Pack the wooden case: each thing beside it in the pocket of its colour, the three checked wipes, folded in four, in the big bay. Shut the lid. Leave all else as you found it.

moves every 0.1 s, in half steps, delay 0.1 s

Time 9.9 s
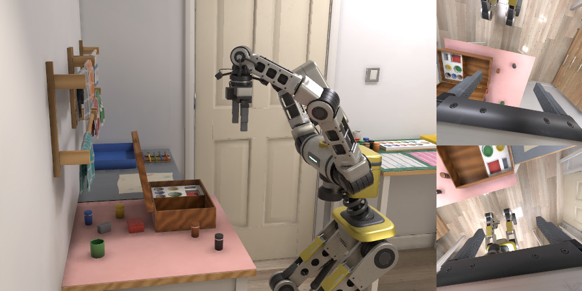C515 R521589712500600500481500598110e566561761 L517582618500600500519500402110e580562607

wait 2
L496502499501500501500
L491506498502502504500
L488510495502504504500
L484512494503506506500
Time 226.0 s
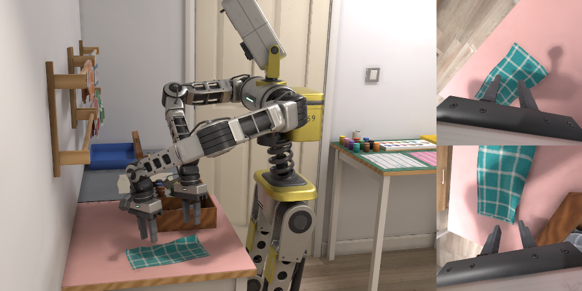C515 R481662613507599484422515561037e460567679 L453662579512599502422508563036e504574545

R501480499499470510500 L543482480509468502500e553482454
R499484499498470509500 L543484485507468504500e551482459
R497490500499470507500 L544488494507470504500
R496494502500470506500 L544494499506470503500
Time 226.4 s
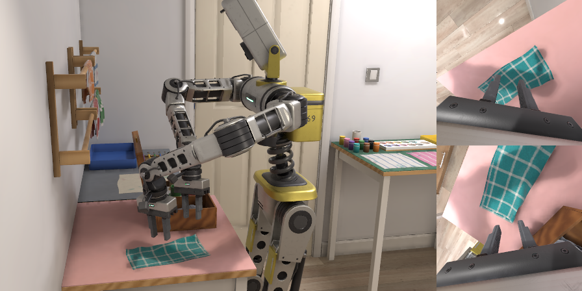C515 R481658613503599485410510542037e460564679 L463658575507599510410502543036e515571535

R494500503500468506500 L543500507503468503500
R492506506500468506500 L542506514500468503500
R493510507500468506500e500502500 L542510519500468500500
R496512507499468504500e500500500 L539512522500468500500
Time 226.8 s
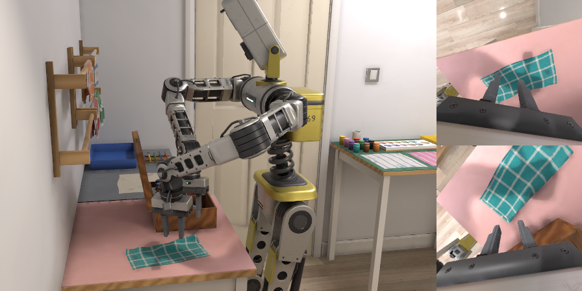C515 R479658614503599486402505519037e460564679 L472658577502599513402499520036e523571531

R497512506499468504500 L538512524499468501500
R497512503500468503497 L539512525499466501497
R499512501502468504500 L537512528500466500497
R500512503499468504500 L534512528500468500500
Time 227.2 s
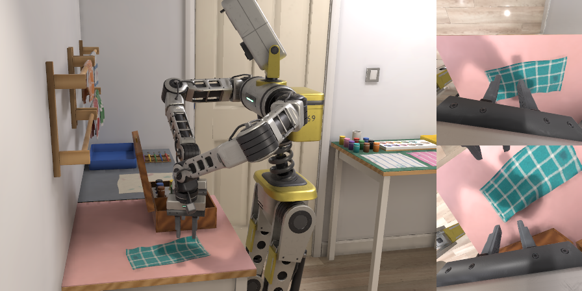C515 R479661615503599486400503494034e460566679 L480661583498599512400499495033e526573530

R503512503499468504500 L531512528499468501500
R504512501499468504500 L530512530499468501500e497512503
R506512497499470504500 L528512528500470500500e493510505
R506510497497472503500 L524510527500472500500
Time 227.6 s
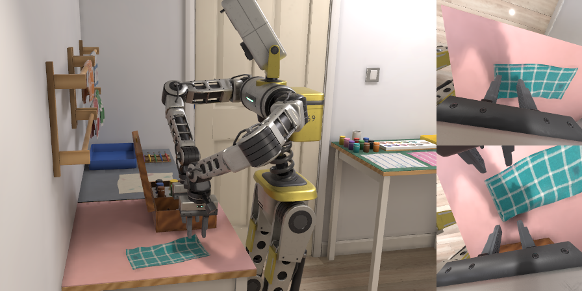C515 R479664615503599486405499470034e460568679 L487663589494599511404498471033e526575530

R506508500497476503500 L519508523499476501500
R504506501499484501500 L514506518499482501500
R504504498499490501500e503496494 L508504510500488500500
L504504504
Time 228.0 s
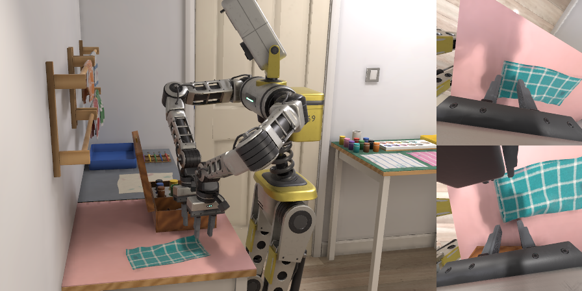C515 R481665615504599485410497456034e460568678 L491665593492599509410497456033e525578531

R500500500500498500500
hold
hold
R500500500
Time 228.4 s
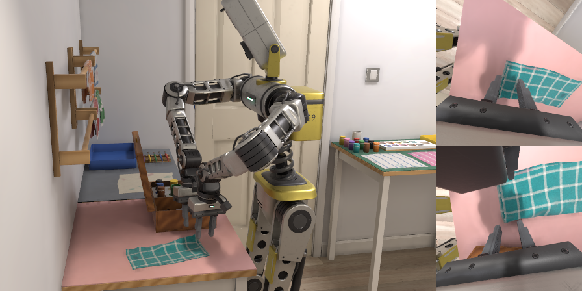C515 R481666615504599485411497454034e460568678 L492665594492599509411497455033e525578531

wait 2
R503506497 L500506500499500499500
R505512494497502500497 L500512500499500499497
R508518491496504499500e500524503 L500518503499502499500
R509522490494504497500e499540510 L500522503496504499500
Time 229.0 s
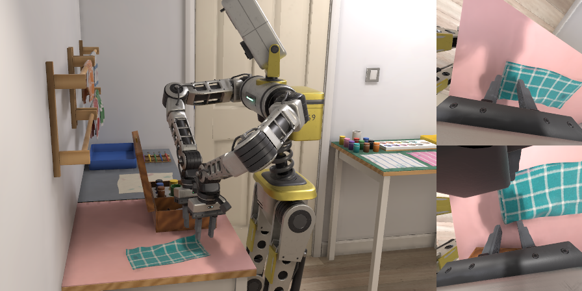C515 R481667614504599484411496455031e461571678 L492667594493599508411497455030e524580532

R508524491497504497500e502540507 L500526503496504499500
R507524493499504499500e506528497 L500526503
R506524497501502501500e507522493 L501524501499502499500
R500522503503502503500e504518498 L500520500
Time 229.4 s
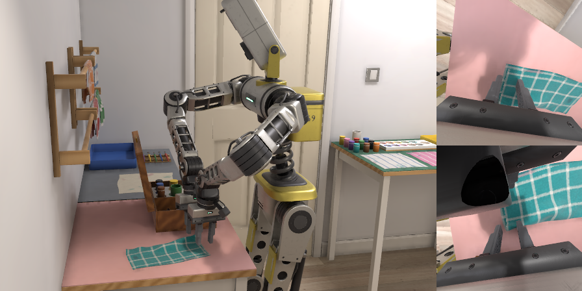C515 R483673612505598482410497458031e462578678 L492673594494600506410497457030e521583534

R497520506506502503500e506522497 L500520500
R496518507507500504500e506522497 L500520500
R497518506507500504500 L500518500
R497516503506500503500 L500516500
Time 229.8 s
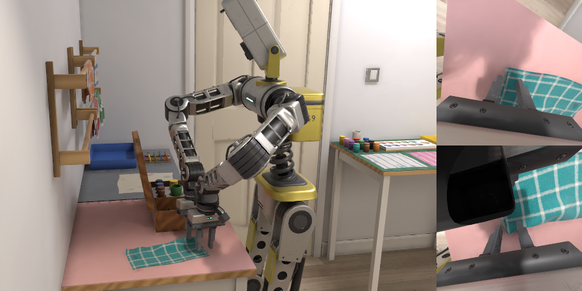C515 R483677614502599486409496458031e463582677 L492677594494600506409497458030e520585535

R500514503 L500512500
R500512503501500501500e503518506 L500510500
R499508501501500501500e502520510 L500508500
Re502516507
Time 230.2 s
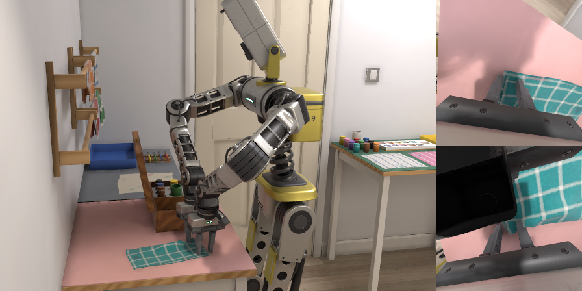C515 R483680614501599489409496458031e463585677 L492680594494600506409497458030e520586536

hold
hold
L500504500500500500497
L500504500500500500490
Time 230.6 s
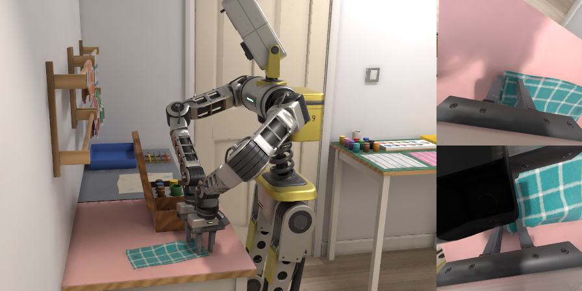C515 R483680614501599489409496458031e464586678 L492680594494600506409497458030e520586536

L500504500500500500505
L500504500500500500509
hold
hold
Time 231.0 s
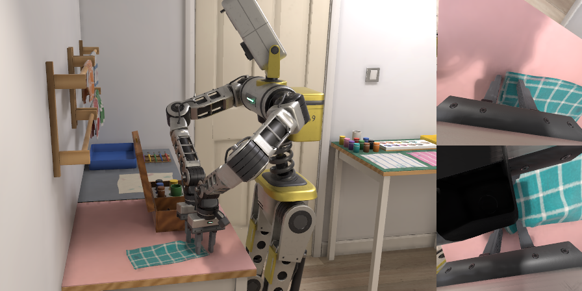C515 R483680614501599489409496458031e464586678 L491680594494600506409497458030e520586536

hold
hold
R497504500500500500493 L500504497500500500494
R493504499501500499487 L496504496500500500488
R491504498 L496504496
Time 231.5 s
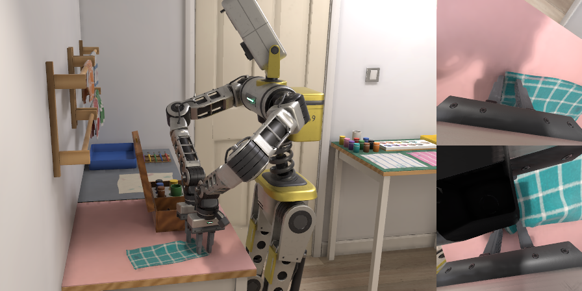C515 R482680614501599489409496458018e464586678 L491680594493600506409496458020e520586536

R491504498500500500494 L493504496501500499492
R491506498 L493504496
R493506499500500500494 L494504495499500499494
R493506499500500500494 L493504493499500499494
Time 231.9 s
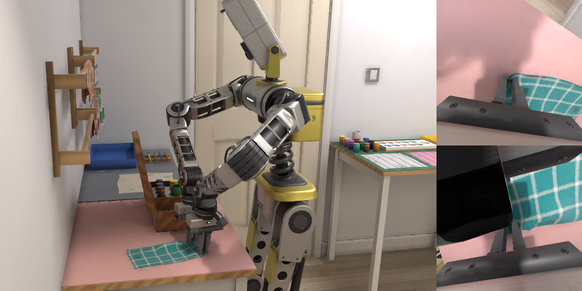C515 R481679613501599489410496458010e464586678 L490680594494600506409497458003e519586536

R490506499500500500495 L493504493
R492506500501500499495
hold
R497506503501502501500
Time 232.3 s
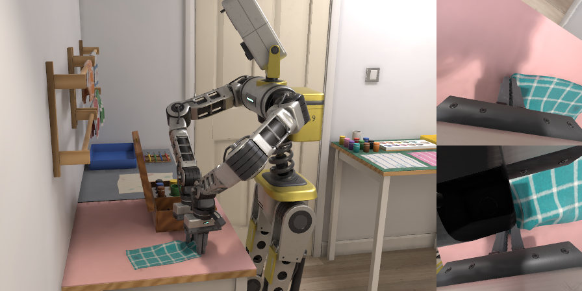C515 R480679612502599489410497457009e464586678 L489680593494600506409497458003e519586536

hold
hold
R496504502 L498502496
R496500502 L498498496
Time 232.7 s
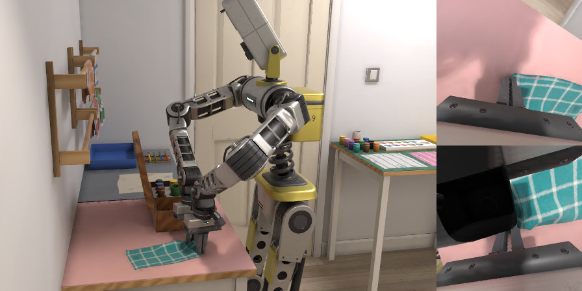C515 R480679613501599489409496458009e464586678 L489680593494600506409497458002e519586536

R496496502500500500500 L498492496501500501495
R496492502 L497486497
R496482499499500499500 L496480499501500501500
R494474497 L494474497501500501500
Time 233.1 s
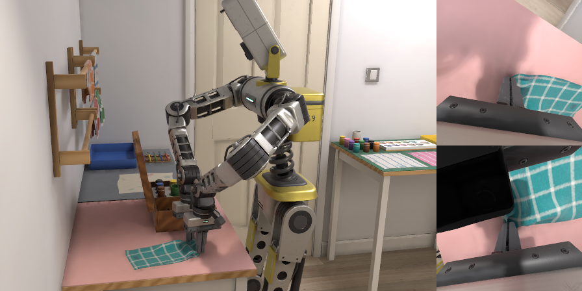C515 R479677613502599488409497458002e463585679 L488677593493600507409497458002e520584535

R491462495499500499500 L491464495
R488454495499502499500 L488454495501502501500
R486446495 L484446494503502500500
R487442494499502499500 L484440494503502500500e509460487
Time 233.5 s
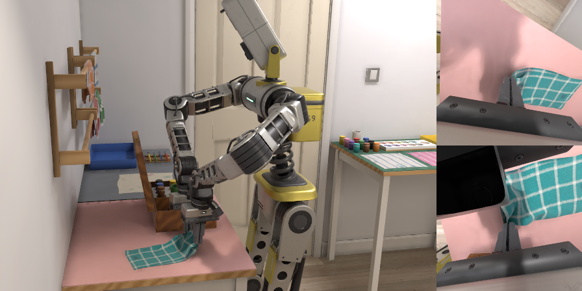C515 R477667611502599487409497459002e461579681 L486667591493599508409497459002e523579532

R485438492499504499500 L483438492503504503500
R484436494499504499500e491458510 L484436491
R486434498e492456509 L484434494501504501500
R487432499497502500500 L484432499503504500500
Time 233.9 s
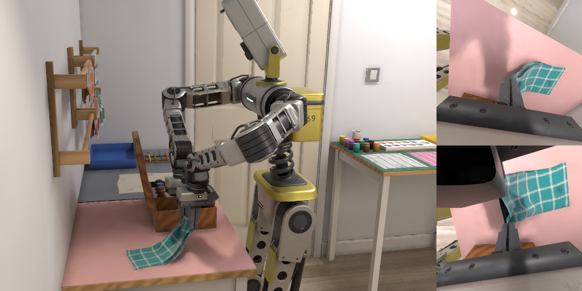C515 R473653610503599486408497461002e459570683 L482653590492599510408496461002e525571530

R489430503497504500500 L485430505503504500500
R490428508499504499500 L488428508501504501500
R492424512500504500500 L489424512501504501500
R494422516500504500500e496452529 L491424516503504500500
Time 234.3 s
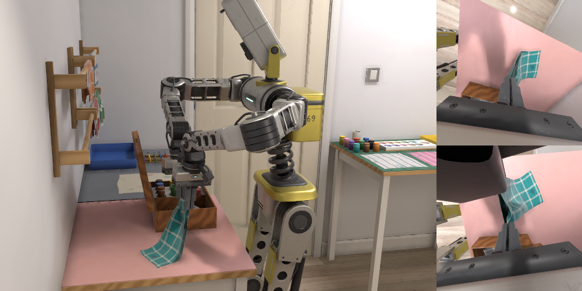C515 R471637612502599484407496464002e457562688 L479636592491599512407496464002e527565529

R492424517499506499500e498452526 L491424519503504500500
R492426517 L491426519501504501500
R495432517500504500500 L491432516501504501500e490470508
R495442514500504500500 L494442513503504500500e495470506
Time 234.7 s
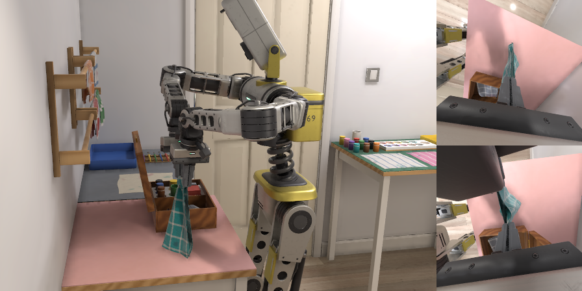C515 R470620616502599483406496467002e457552695 L477620595491599514406496467002e525558530

R496458510 L495458509
R497472506 L495472506500502500500
R499486501 L497486503
R499494501 L499494501
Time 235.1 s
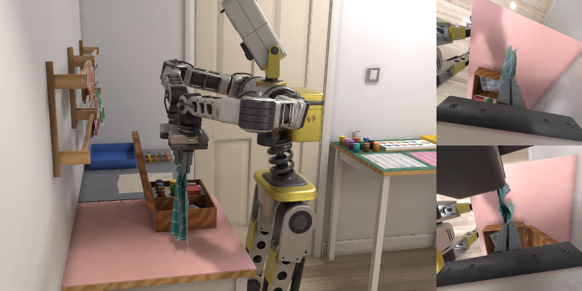C515 R469614617502599483405496468002e457549697 L476613597491599515405496468002e524555531

R499498501500502500500
hold
hold
hold
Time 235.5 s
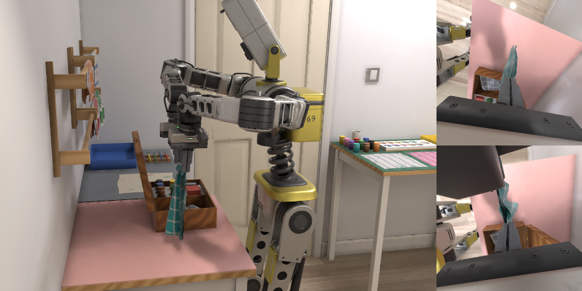C515 R469613617502599483405496469002e457549697 L476613597491599515405496468002e524555531

hold
hold
hold
hold
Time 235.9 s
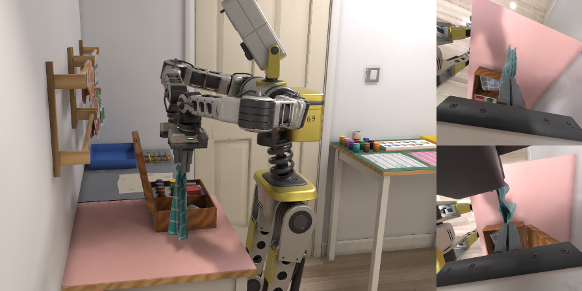C515 R469613617502599483405496469002e457549697 L476613597491599515405496468002e524555531

hold
hold
hold
hold
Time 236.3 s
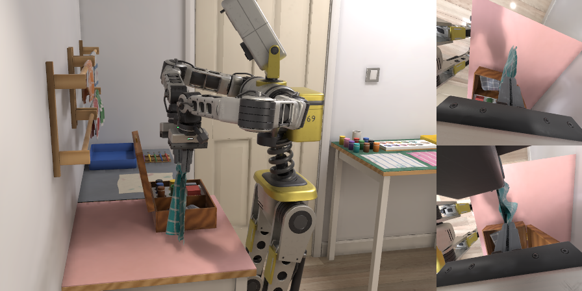C515 R469613617502599483405496469002e457549697 L476613597491599515405496468002e524555531

hold
hold
hold
hold
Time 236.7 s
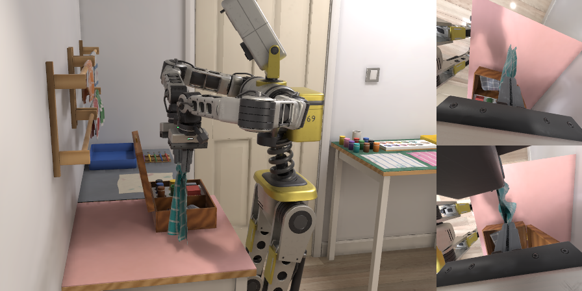C515 R469613617502599483405496469002e457549697 L476613597491599515405496468002e524555531

hold
hold
hold
R500490506 L499492504501502501500
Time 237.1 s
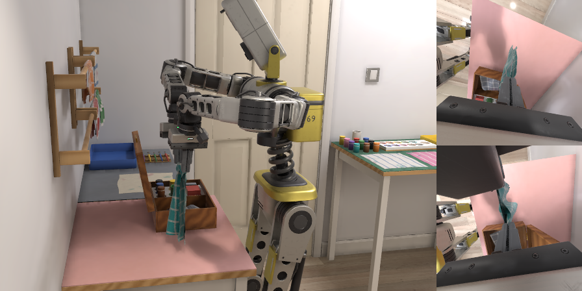C515 R469613617502599483405496469002e457549697 L476613597491599515405496468002e524555531

R499480513499500499500 L498482511
R497470519499502499500 L495472520501502499500
R497464521500502497500 L493468523501504499500
R496460526500502497500 L491464527501504499500
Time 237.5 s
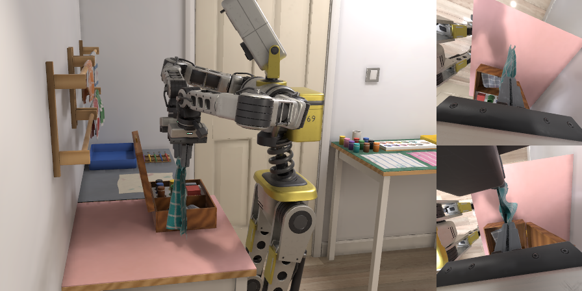C515 R469607621503598483405497470002e457547702 L475608601492598516405497470002e522553533

R496458531500504497500e504478537 L493464531501504499500
R495464538e505480542 L492470539501504499500
R492474544499502499500e505488548 L491476543503504500500
R489484547499502499500 L489484547
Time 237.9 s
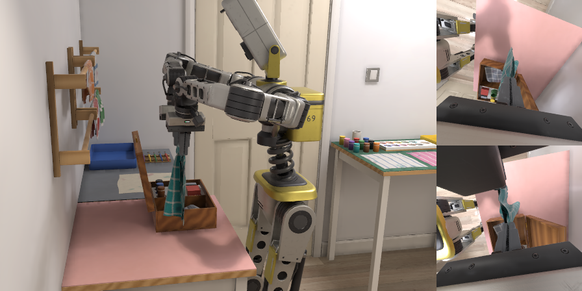C515 R467600629504598482404498472002e458543711 L474601609493598517404498473002e515549537

R490490553501504499500 L487490553501502499500
R490494556 L487496556
R488498557 L488500557500502500500e458486540
R488500557500502500500 L488500557500504500500e460484544
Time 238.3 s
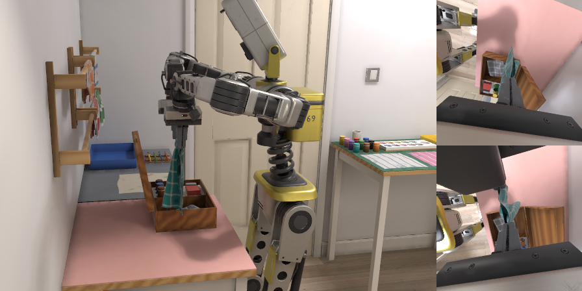C515 R465598641504598482404499473002e460544723 L471600621494598518403499474002e505546546

R490500559 L488498557
R490500559501502499500 L488498557500502500500
R488500557501502499500 L488498557
R490502556501502499500 L487500556503502500500
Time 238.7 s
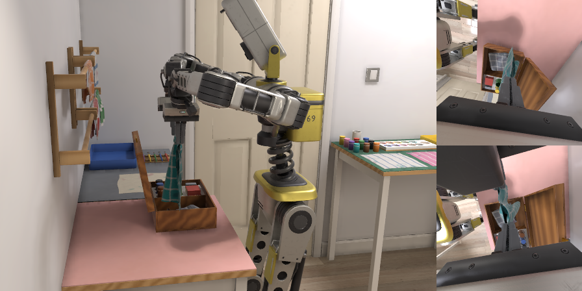C515 R463598654504598482403500475002e464546736 L469599633495598517403499476002e497544556

R490504556500504500500e525506553 L488504554503504500500
R490508550 L488508549
R489514542 L489514542500502500500
R489524530501500499500 L489522530
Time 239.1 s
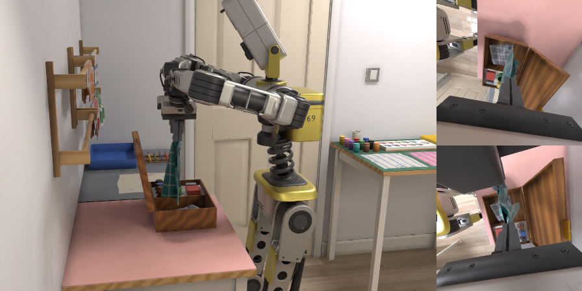C515 R461600665504598482403499477002e469549746 L466601644495598518403500478002e491545565

R488530522 L488530522e486508525
R489536515 L489536515
R490540508 L489540509
R490540502 L489542503
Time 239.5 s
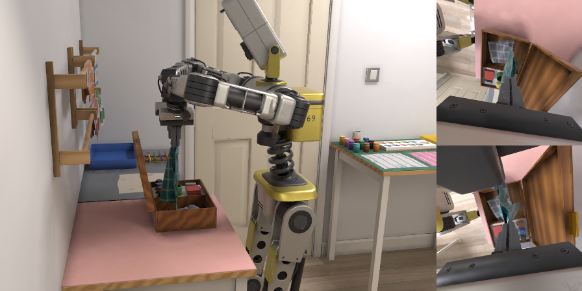C515 R458608668504598482403500477002e470553749 L464609648495598519403500478002e488548569

R489540501 L489540501499500501500
R490540499500500503500 L490538499
R493538499 L493538499500500503500
R497534500499500504500 L496536499500500503500
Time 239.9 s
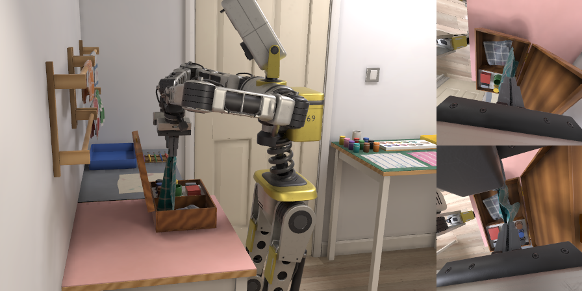C515 R456616668504598482403499477002e469557749 L461618648494598518403499478002e487552570

R500532500e500506500 L500532500499500504500
R507530501499502504500 L507528504497500506500e497502506
R513524504497500506500 L514526505497500506500e497500506
R517524505497500506500 L519524503500500506500e499504501
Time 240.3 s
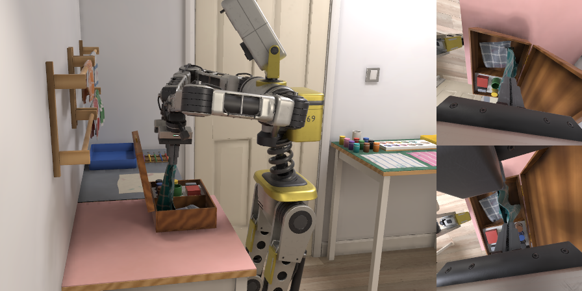C515 R458623669500598481403496477002e469558750 L463624648491598517403495478002e486554571

R520524505497500506500 L521524503500500506500e499504501
R523526505499500504500 L521524503499500504500
R524526506500500503500 L524528506
R526528507 L524530506
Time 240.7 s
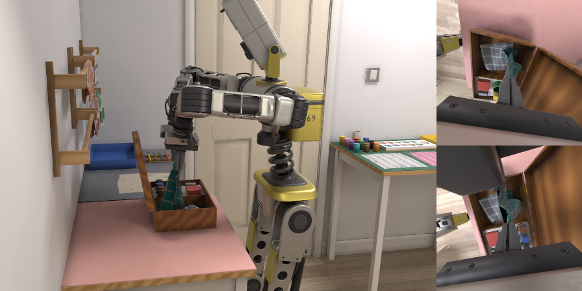C515 R462628670497598480403492477002e470561751 L468630649488598516403492478002e486556572

R527530506 L524530506
R526530504 L526530507
R524532506 L526530507
R526532507 L524532506
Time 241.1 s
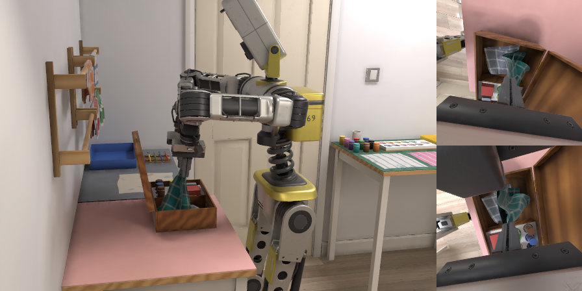C515 R468635671497598480403492477002e470564752 L473636651488598516403492478002e485559574

R526530507 L524532506
R524530506 L524530506
R523532505500500497500 L523530505501500499500
R520532505501500496500 L520532505501500496500e496514510
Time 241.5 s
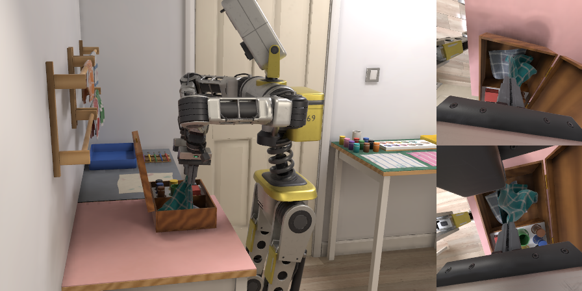C515 R474642672497598480403493477002e471568752 L478643652488598517403492478002e484564575

R517530505501500496500 L520532505500500494500e495514512
R517528505501500496500 L517528505501500496500
R517526505501500493500 L516526504503500494500
R514520502 L511520502
